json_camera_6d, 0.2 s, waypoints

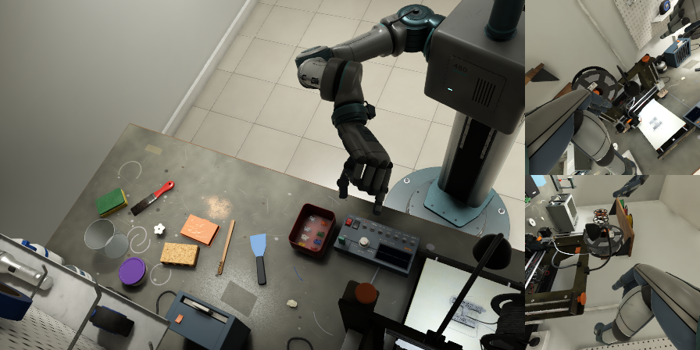R 175 44 812, -22 95 24, 56 32 -77, 40, tips 15 7 122, 15 88 122, 6 36 87, -9 31 78, -18 32 71. L 503 -1 696, 21 48 85, 53 -79 32, 93, tips 15 10 122, 21 -103 119, 4 -105 123, -13 -106 119, -28 -102 98. Camera 2063, -21 -48 -85
{"right": {"position": [0.175, 0.044, 0.812], "rotation": [0.802, 0.032, 0.597, 0.557, 0.320, -0.766], "gripper": 0.040, "thumb": [0.015, 0.007, 0.122], "index": [0.015, 0.088, 0.122], "middle": [0.006, 0.036, 0.087], "ring": [-0.009, 0.031, 0.078], "little": [-0.018, 0.032, 0.071]}, "left": {"position": [0.503, -0.001, 0.696], "rotation": [-0.822, -0.388, 0.417, 0.531, -0.786, 0.315], "gripper": 0.093, "thumb": [0.015, 0.010, 0.122], "index": [0.021, -0.103, 0.119], "middle": [0.004, -0.105, 0.123], "ring": [-0.013, -0.106, 0.119], "little": [-0.028, -0.102, 0.098]}}

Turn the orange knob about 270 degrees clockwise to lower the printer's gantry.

{"right": {"position": [0.177, 0.080, 0.810], "rotation": [0.683, 0.058, 0.728, 0.707, 0.198, -0.679], "gripper": 0.040, "thumb": [0.015, 0.007, 0.122], "index": [0.015, 0.088, 0.123], "middle": [0.006, 0.036, 0.087], "ring": [-0.009, 0.031, 0.078], "little": [-0.018, 0.032, 0.071]}, "left": {"position": [0.503, -0.001, 0.696], "rotation": [-0.822, -0.387, 0.418, 0.531, -0.786, 0.315], "gripper": 0.093, "thumb": [0.015, 0.010, 0.122], "index": [0.021, -0.103, 0.119], "middle": [0.004, -0.105, 0.123], "ring": [-0.013, -0.106, 0.119], "little": [-0.028, -0.102, 0.098]}}
